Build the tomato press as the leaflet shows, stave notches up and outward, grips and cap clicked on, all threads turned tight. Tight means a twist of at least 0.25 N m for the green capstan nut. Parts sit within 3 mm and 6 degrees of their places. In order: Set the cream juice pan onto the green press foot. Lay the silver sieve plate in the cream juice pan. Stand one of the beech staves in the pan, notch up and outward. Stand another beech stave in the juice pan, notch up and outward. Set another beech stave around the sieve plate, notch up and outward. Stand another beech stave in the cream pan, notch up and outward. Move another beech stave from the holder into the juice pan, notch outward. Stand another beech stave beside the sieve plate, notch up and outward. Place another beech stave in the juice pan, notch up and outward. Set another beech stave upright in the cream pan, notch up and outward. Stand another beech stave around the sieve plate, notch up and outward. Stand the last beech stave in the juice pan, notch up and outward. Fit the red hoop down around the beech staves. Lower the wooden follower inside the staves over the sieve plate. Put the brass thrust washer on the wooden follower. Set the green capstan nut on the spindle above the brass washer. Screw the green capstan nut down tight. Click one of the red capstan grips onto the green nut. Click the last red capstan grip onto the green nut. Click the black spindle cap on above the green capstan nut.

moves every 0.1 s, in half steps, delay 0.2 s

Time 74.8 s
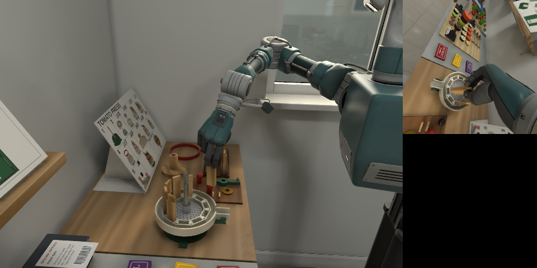C524 R507597414480598508467501406007t515535624i524558625m506557626r489543556l478542551e561536504

R429548442499468503500
R439558464498474501500
R457556479498482501500
R479536490
R495514496
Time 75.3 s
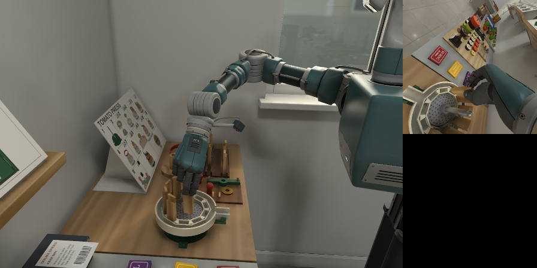C524 R491610400479598502491500400007t515535624i524558625m506557626r489543556l478542551e545547490

hold
hold
hold
hold
R503502493503492505500
R504506492507484510500
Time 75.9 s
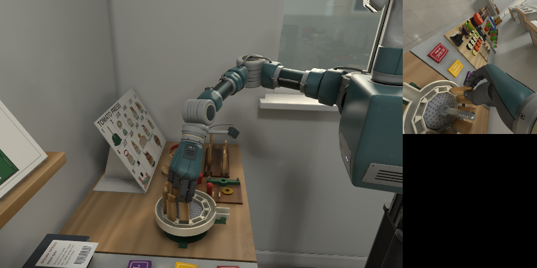C524 R491611400479598502492500400007t515535624i524558625m506557626r489543556l478542551e545549490

R504510492
R502512496
R503516498e499504498
R503520498
R502524496
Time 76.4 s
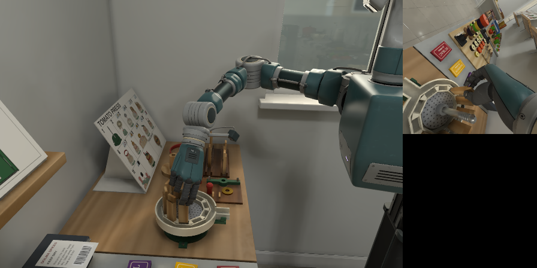C524 R491614399474597503499503400007t515535624i524558625m506557626r489543556l478542551e544550489

R501524497
R501516497
hold
hold
Rt501511497i499495498m500494497
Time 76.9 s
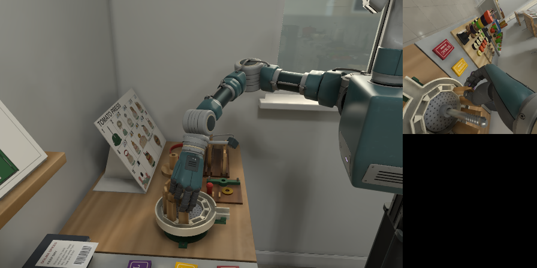C524 R491618399474597503499502400007t515535624i524558625m506557626r489543556l478542551e543552489

R502500499t500504499i500498499m500498499
R502498499t500499500i500501500m500501500
R503492498t500499500i500501500
R503468498t500498500i500502500m500502500
R507444503500502500500t500498500i500503500m500502500
R529442529501516497500t500495500i500506500m500507500r500499502l500499501e530456533
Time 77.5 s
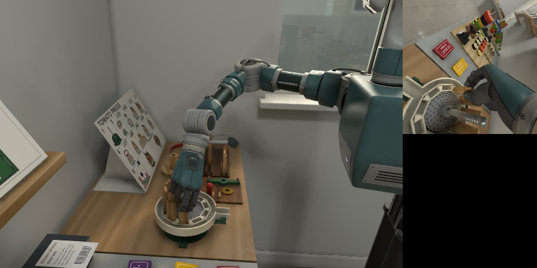C524 R491617399475597503499503400011t515533625i524560625m506558626r489543556l478542551e544551489

R554456555499532496500t500493500i500508501m500510500r501497503e554448555
R569472574498540494500r500499505l501498505e573458569
R573482579498542494500i500503500r500499504l501499503e583476569
R566488583497544492500l501499506e590486565
R557496587497546492500t500499500r500500502e597492562
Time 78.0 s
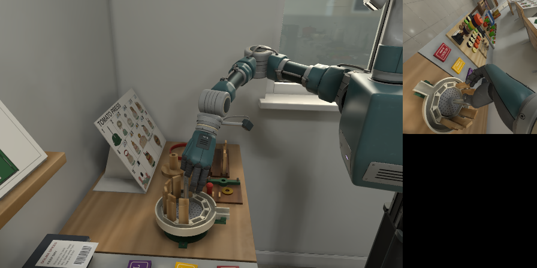C524 R502606412478597507477502403027t515526625i524568626m506569626r490540560l478540554e558540503

R545504595497546492500m500500499r500500502l500499504e601506557
R535510599497546492500r500500502
R528514602497544492500r500500502
R524518604497544495500r500500502
R522520604497544495500r500500502l501500500
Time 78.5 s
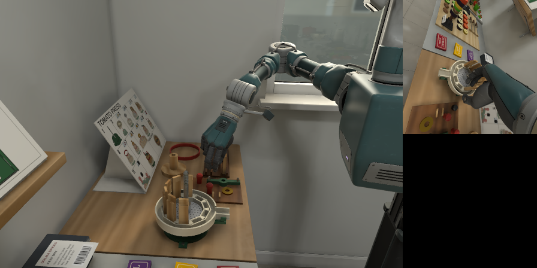C524 R515606437488599510440501420029t515525624i524569625m506569625r490540564l478539559e585543517

R520520605497544495500
R518518606495544496500
R520518605496544498500
R520518605496544498500
R520518605496542498500
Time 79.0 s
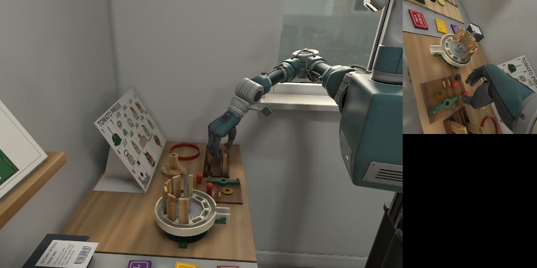C524 R520612465496600508414500449029t515525624i524569625m506569625r490540566l479539560e610549522

R520520605494542499500
R520520605494544499500
R522518604494544499500
R521516599496540501500
R517514578496532501500
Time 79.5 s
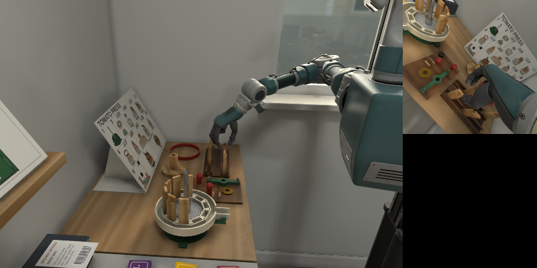C524 R526617493500600504401500486029t515525624i524569625m506569625r490540566l479539560e628553520

R511510555497524499500
R505504528500514500500
R503500508
hold
hold
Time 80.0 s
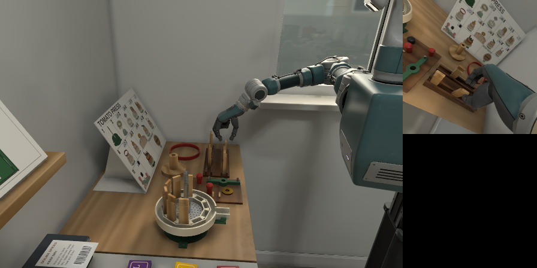C524 R529620509500600500400500508029t515525624i524569625m506569625r490540566l479539560e633553519

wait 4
R501498497
hold
hold
R501518497t500505500i500495500m500496500
R502538496
R502546496t500505500i500495500m500496500
R501536497t500505500i500495500m500496500
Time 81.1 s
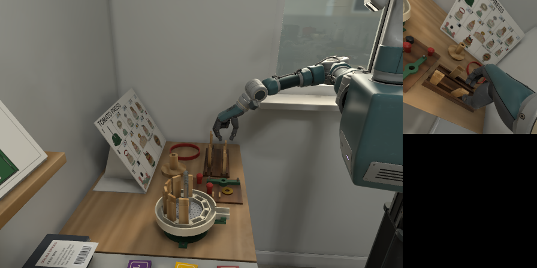C524 R529622509500600501400500508024t515527625i524566625m506567625r490540566l479539560e632553519

R501520497t500504500i500495500m500496500
Rt500505500i500495500m500496500
Rt500505500i500495500m500496500
R502494496t500505500i500494500m500496500
R504468495t500500499i499500499m500495500
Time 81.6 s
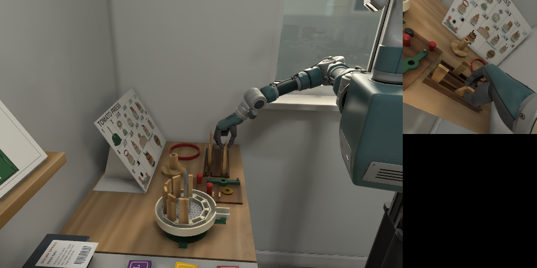C524 R528629509500600501400500508011t515534625i524559626m506561625r490540566l479539560e630553519

R507440488t500505498i499497498m500499499
R521426464t501512496i499495498m500498498r500500498l500501498
R535426440500498500500t501517495i499492498m499496498r500500497l501500497
R533436417500486500500t502516495m499494498r500500497l501500497
R522450403500472500500i498491497m499493497r500500497l501500497
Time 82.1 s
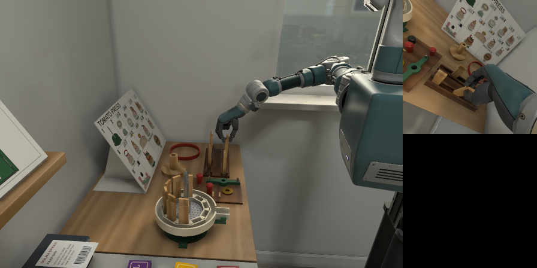C524 R531617504500600501400500508008t515536624i524558626m507559625r490540565l479539558e637553518

R502470395499456498500r500500497
R488484392499442498500r500500497l500500498
R477494390499434498500r500501497l500500498
R471498389497432499500
R471498389498432501500r500501498l500501498
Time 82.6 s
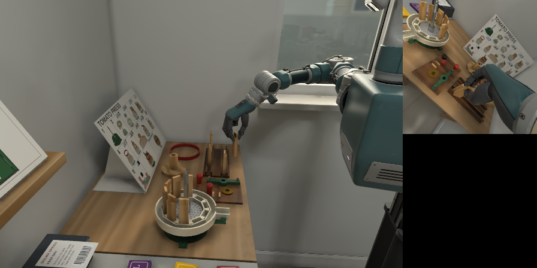C524 R533608479500600501404500473007t514536624i524557626m506559625r490540560l479539554e629552520

R472498391498432501500
R472500391500432500500
R472500391500430500500r500501499l500501499
R471500392500430500500
R472498394500432500500
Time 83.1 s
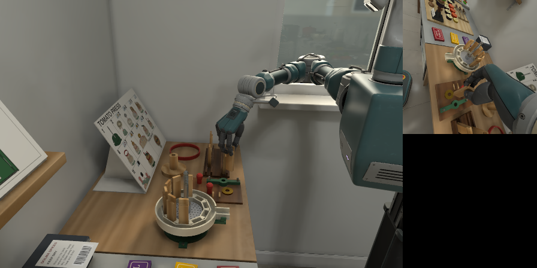C524 R525608451500600501437501422007t514536624i524557626m506559625r490541557l479540552e599552521

R466500395500432500500r499501499l500501499
R459498400498432501500
R450500404498432501500
R445500407498432501500
R437500410500432500500
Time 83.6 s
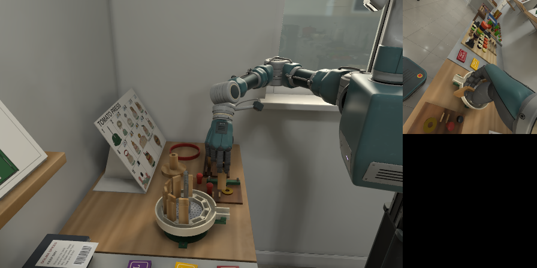C524 R516607425500600501494500400007t514536624i524557626m506559625r490542556l478542551e564555507

R436502415500434500500
R446512430499446503500e412450398
R464522450499462503500e439450420
R479514476499480503500
hold
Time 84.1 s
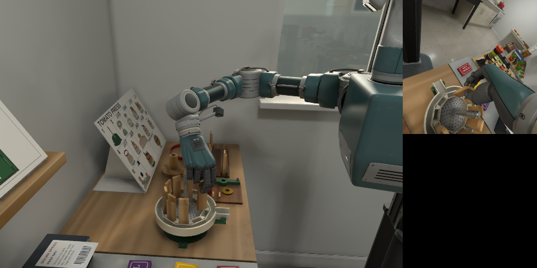C524 R500609404500600500547500412007t514536624i524557626m506559625r490542556l478542551e539552482

hold
hold
hold
hold
R503504498497508499500
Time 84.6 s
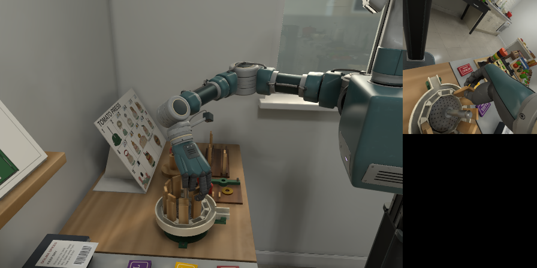C524 R499611402499600499552500415007t514536624i524557626m506559625r490542556l478542551e538553480

R503506498493516497500
R502508499493514497500
R501510497
R502516496
R502522496
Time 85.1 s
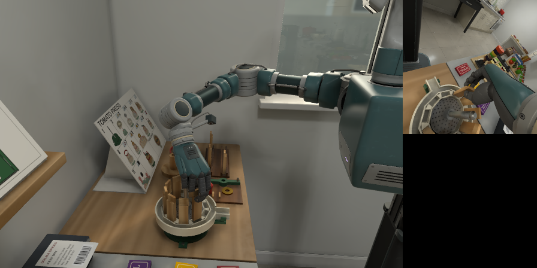C524 R499613402501600495545496411007t514536624i524557626m506559625r490542556l478542551e539555483

R502524499
R502522499
R502514499
hold
hold
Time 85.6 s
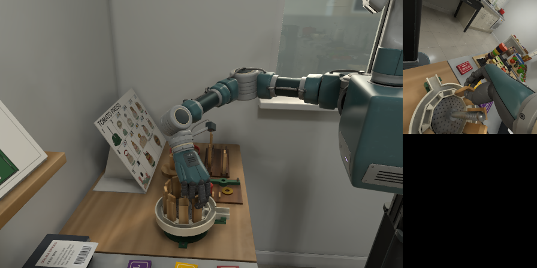C524 R499618402501600496545496411007t514536624i524557626m506559625r490542556l478542551e539558482

Rt502511497i498493498m500495498r500501500
R501498497t501504499i499498499m500498499r500501500
Rt500499500i500501500m500501500r500499500
R501492497t500499500i500501500m500502500r500499500
R503466501t500499500i500502500m500502500e501478502
R506442508t500498500i500502500m500502500e504464509
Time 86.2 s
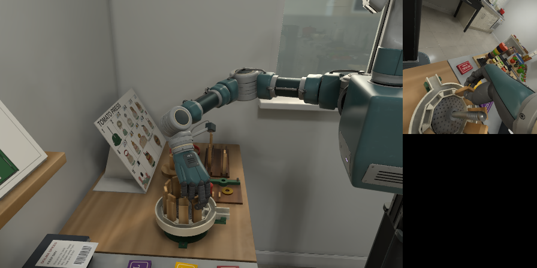C524 R499618402501600496545496411011t514534625i524559626m506561625r490542556l478542551e539558482

R516450545t500495500i500507500m500505500r500500501l500499501
R529478582502498499500t500491500i500509500m500508500r500499502
R533492606500494500500t501493500m500505500r500499506l501498505e556500568
R537504608500486500500r500499505l501499503
R536510606502474499500l501499506e546504546
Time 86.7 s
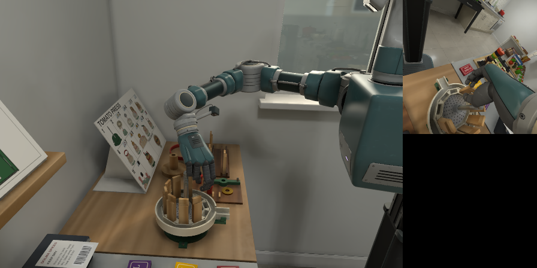C524 R504609417500600496547496412027t514526625i524568626m506568625r490541559l478540553e547553493

R534516605503464498500r500500502e534502533
R532516604503456501500r500500502l500499504e530502526
R534516605503452501500r500500502e532500526
R536516606503450501500r500500502e530500523
R536520606503450501500r500500502e529502521
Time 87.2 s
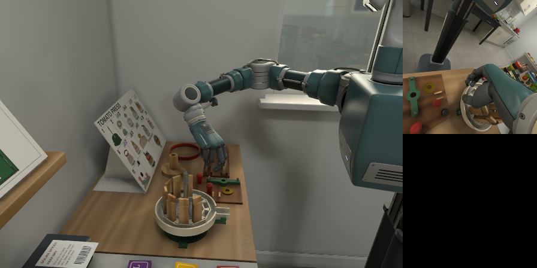C524 R512612445501600497572497431028t515525625i524569626m506568625r490541564l478539559e558554504

R536518606503448501500e528500520
R536520606504448502500e535500523
R534518605504450502500e533502521
R534518600503452501500e539498522
R528514585503458501500
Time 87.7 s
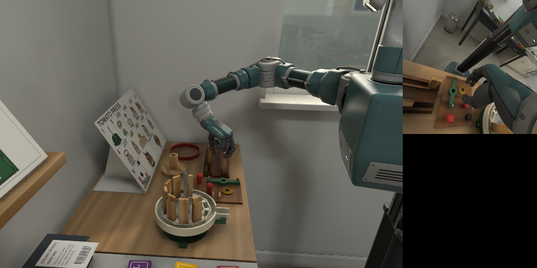C524 R521617473500600499595500469028t515525625i524569626m506568625r490540566l478539560e568554510

R521510563503468501500
R511506534503482501500
hold
R502500499
hold
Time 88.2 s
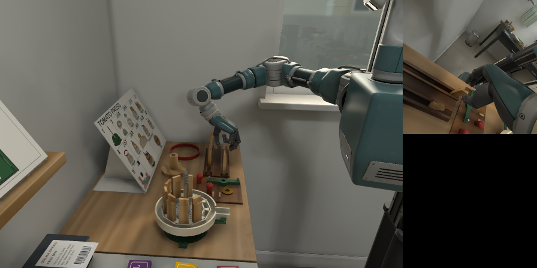C524 R526620488499600499600501492028t515525625i524569626m506568625r490540566l478539560e573553513

R502502499t500504500i500495500m500497500
R501520497501502502500t500506500i500493500m500495500
R501538497501504502500t500506500i500493500m500495500
R502544496500504500500t500505500i500493499m500495500
R501536497t500505500i500493499m500495500
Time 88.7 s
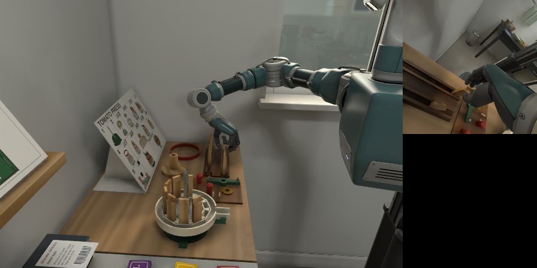C524 R526624488499600500600501490018t515530625i524563626m506564625r490540566l478539560e573555513

R501520497t500505500i500494500m500495500
R501506497t500505500i500495500m500495500
Rt500500499i499500500m500497500
R502496496t500507497i499496498m500498498
R501472494t501514496i498494498m500497498r500500497l501501498
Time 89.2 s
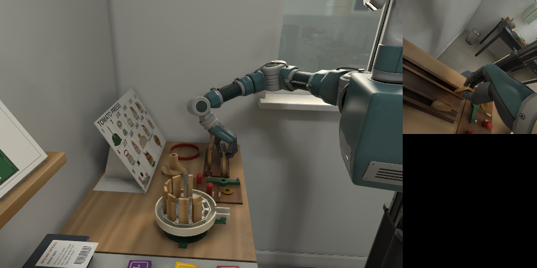C524 R526629488499600500599501489009t515533625i524557626m506558626r490540566l478539560e573557512

R497448485500502500500t502518494i498492497m500495497e498476501
R489446455500506500500t502516495r500500497l501501497e483478492
R481460421502508499500i498491497m500493497r500500497e462490480
R474472401502510499500l501500498e449492471
R474478397500510500500r500500497l500500498
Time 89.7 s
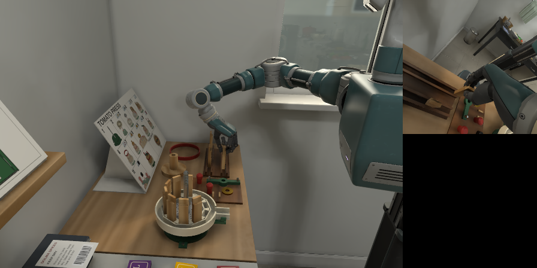C524 R523619479499600500599501486007t515536624i523557626m506558625r490541562l479540556e569554511

R475476399500510500500
R475474399498510501500r500501497l500500498
R475476399498510501500e448496458
R475476399500512500500t502514495r500501498l500501498e447492454
R475476399500512500500e446494449
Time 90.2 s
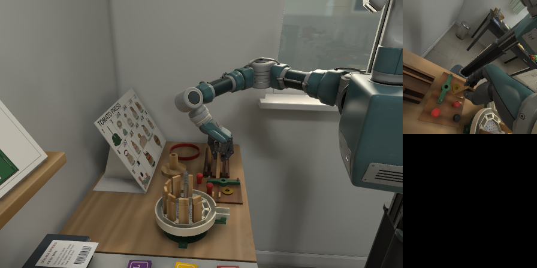C524 R516613453499600500597501477007t515536624i523557626m507558625r490541558l479540553e555553501

R475478399498510501500e451496449
R475482399498510501500r500501499l500501498e449498443
R474484397498510501500e451500439
R474490397500510500500e452502433
R476496400500510500500e456502431
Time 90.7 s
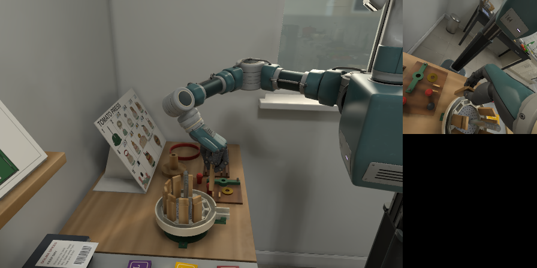C524 R509608427499600500595501468007t515535624i523557626m507558625r490542556l478542551e542551486

R481512419500508500500
R488524443498506501500
R495520472
R498506489
hold
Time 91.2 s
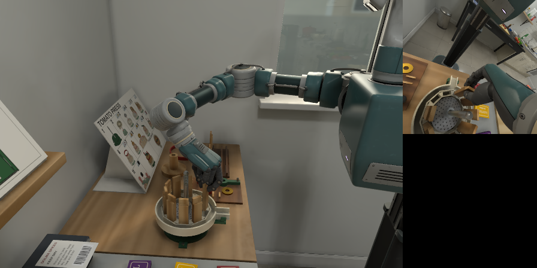C524 R505611409500600500593500462007t515535624i523557626m507558625r490542556l478542551e534554474

hold
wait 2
R503504498502506499500
R506508498503512498500
R506512498
R503512498
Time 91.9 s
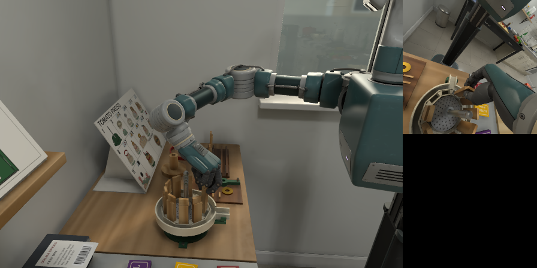C524 R505612409500600501591500458007t515535624i523557626m507558625r490542556l478542551e534555474

R502516496
R501520497
R501524497
R501524497
R503514498
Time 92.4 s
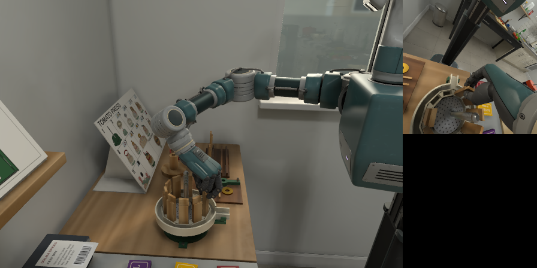C524 R505617409501600501590500457007t515535624i523557626m507558625r490542556l478542551e534557474

R503504498
hold
hold
R501500497t501507498i500496498m499497498
R501498497t500501500i500500501m500499500
Rt500499500i500501500m500501500
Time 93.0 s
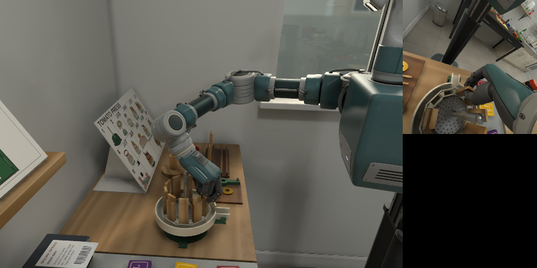C524 R505618409501600501590500457007t515535624i523557626m507558625r490542556l478542551e535559474

R502492499t500499500i499501500m500502500
R503466501500502500500t500498499i499502499m500502499e501478504
R502442506500508500500t500498500i500503500m500503500e505462514
R505448533500530500500t500492500i500510499m500508500r500499502l500499503
R507474560500554500500r500498506
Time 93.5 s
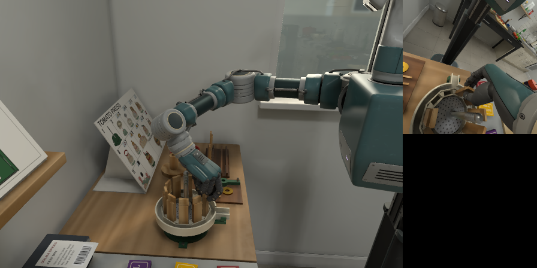C524 R505614410501600501590500456012t515533624i523559626m506561625r490542556l478542551e535554475

R508490579500570500500l501498506
R509498581500572500500l501499503e577498596
R509502578500572500500i501501500r500500502e585496590
R510504575500570500500r500500502l500500502e584496578
R510508575500570500500e589496571
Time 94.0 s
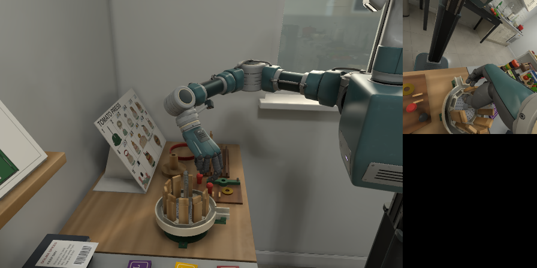C524 R507609427501600500556500417028t515525624i523569625m506568625r490540562l479540556e552552499

R508510577500572500500r500500502
R507510578501572502500r500500502l500500502
R509514578501570502500
R508512577500570500500
R508512577500570500500e590496533
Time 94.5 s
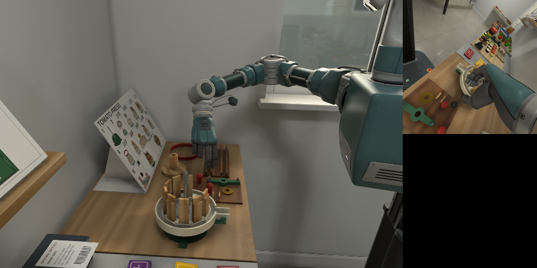C524 R508611448501600500495500400029t515525624i524569625m506568625r490540565l478539559e577552515

R507512578501570502500e588492523
R507512578501570502500e584494521
R508512577500572500500e577498513
R508512577502572499500
R508510577503570501500
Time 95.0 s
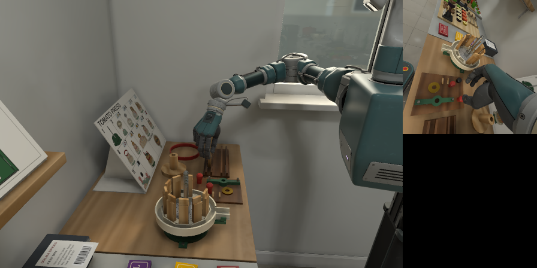C524 R510615468500600499437499422029t515525624i524569625m506568625r490540566l478540559e598551521

R507510578503570501500
R508512577502572499500
R507512575500570500500
R507510568501562502500
R505508554503550501500
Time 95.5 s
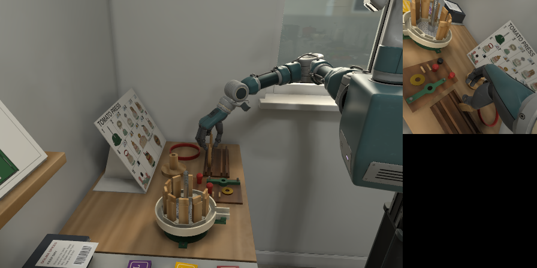C524 R512618489500600500403500476029t515525624i524569625m506568625r490540566l478540559e612552522

R503504529503530501500
R501502509502512499500
hold
hold
R502520496500506500500t500503500i500498500m500498500
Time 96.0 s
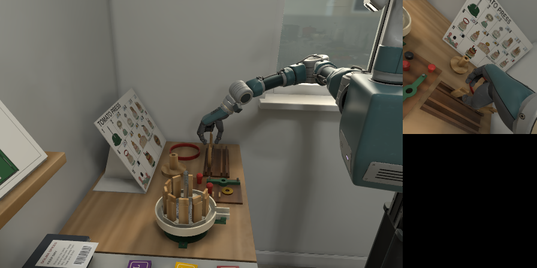C524 R513620499500600500400500506029t515525624i524569625m506568625r490540566l478540559e614552522

R502540496500510500500t500505500i500496500m500496500
R501546497500508500500i500496500m500496500
R501536497t500504500i500496500m500496500
R501520497t500504500i500496500m500496500e491498501
R502506496t500504500i500496500m500496500
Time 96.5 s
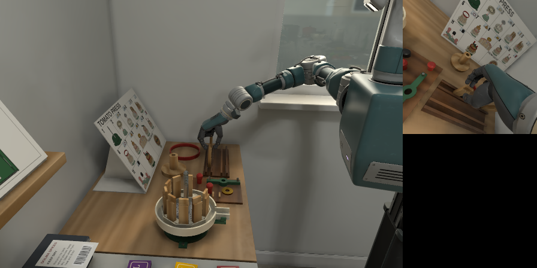C524 R512627499500600500401500510020t515529624i524565625m506564625r490540566l478540559e612554522

Rt500504500i500495500m500496500
R502494496t500504500i500495500m500496500
R501472494t500504500i500495500m500496500
R500448486500498500500t500501500i500499500m499500500
R496446452500494500500t501506498i499498499m500498499
